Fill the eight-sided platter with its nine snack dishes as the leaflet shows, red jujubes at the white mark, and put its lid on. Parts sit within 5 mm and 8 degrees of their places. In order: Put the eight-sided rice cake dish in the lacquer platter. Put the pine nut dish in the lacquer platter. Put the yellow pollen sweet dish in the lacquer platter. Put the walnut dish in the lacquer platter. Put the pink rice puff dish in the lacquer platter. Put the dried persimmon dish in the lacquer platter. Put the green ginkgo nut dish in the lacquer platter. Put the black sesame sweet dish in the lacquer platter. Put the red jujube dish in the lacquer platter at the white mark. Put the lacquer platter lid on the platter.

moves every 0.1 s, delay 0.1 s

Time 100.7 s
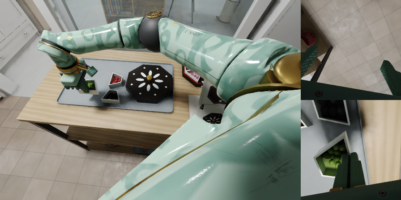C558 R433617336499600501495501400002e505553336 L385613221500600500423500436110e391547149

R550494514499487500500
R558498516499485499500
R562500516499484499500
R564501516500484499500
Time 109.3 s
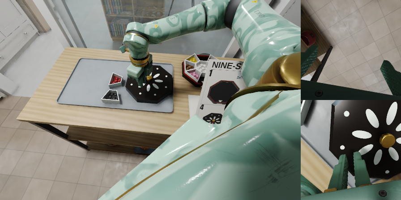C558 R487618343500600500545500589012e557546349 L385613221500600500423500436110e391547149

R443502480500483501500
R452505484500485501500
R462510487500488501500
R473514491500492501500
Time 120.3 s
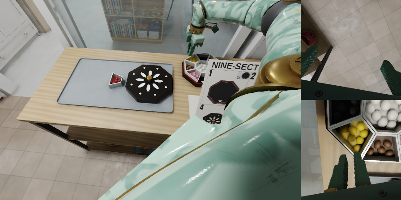C558 R550624401500600501521501402012e585548340 L385613221500600500423500436110e391548149

R439500477500478501500
R439500477499478501500
R439501478499478500500e468503512
R439501478500478500500e465501512
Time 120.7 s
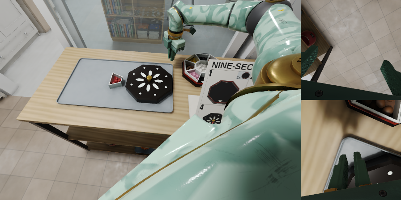C558 R524624391500600501551501414012e576550344 L385613221500600500423500436110e391548149

R439500477500478500500
R440500477500479500500
R439500478500479501500
R439500478499478501500
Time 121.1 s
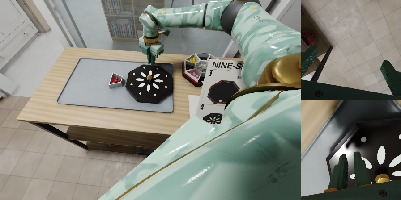C558 R498623381500600501576500436012e560550348 L385613221500600500423500436110e391547149

R439500477499478500500
R441500477500479500500
R445502479500480501500
R450503482500482501500
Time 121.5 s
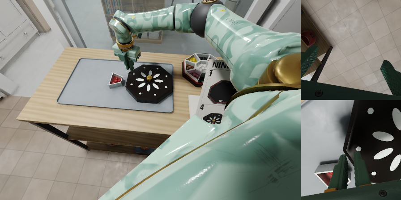C558 R474623373500600500592500460012e537552348 L385613221500600500423500436110e391547149

R459504485500485501500
R468505488501489501500
R479505492501493501500
R488503495500495500500
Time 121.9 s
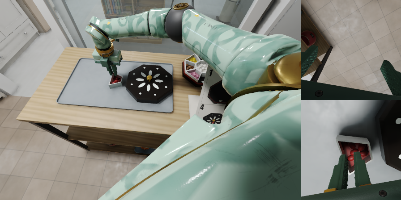C558 R453625365500600500599500486012e520553344 L385613221500600500423500436110e391547149

R495502498
hold
hold
hold
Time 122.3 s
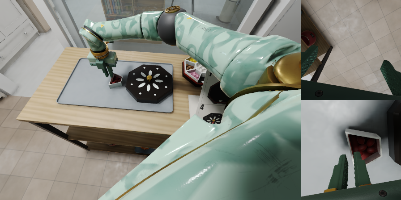C558 R449626364500600500600500490012e516554342 L385613221500600500423500436110e391547149

hold
R501505499
R501509499
R501513500
R500513500
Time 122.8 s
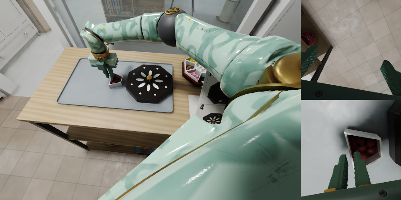C558 R449628364500600500600500490012e516555342 L385613221500600500423500436110e391547149

R500511499500501500500
R500507500
hold
hold
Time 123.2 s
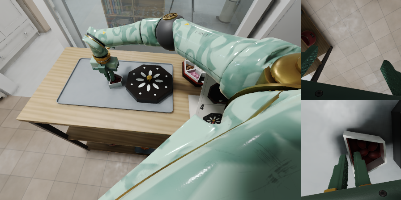C558 R449632364500600500599500489012e515558341 L385613221500600500423500436110e391547149

R501500499500500501488
hold
hold
hold
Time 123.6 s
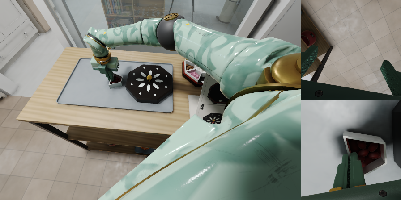C558 R450632364499600500599501489002e516558341 L385613221500600500423500436110e391547149

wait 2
R500497500
R500492500
R500486500
R501482500
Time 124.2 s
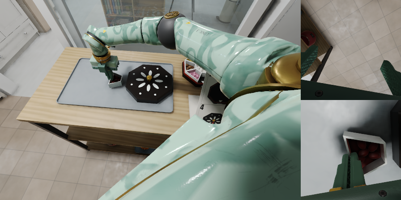C558 R449630364499600500599501489002e516557342 L385613221500600500423500436110e391547149

R502479500500499499500
R505477499500498499500
R513477499500495500500
R522479499500492500500
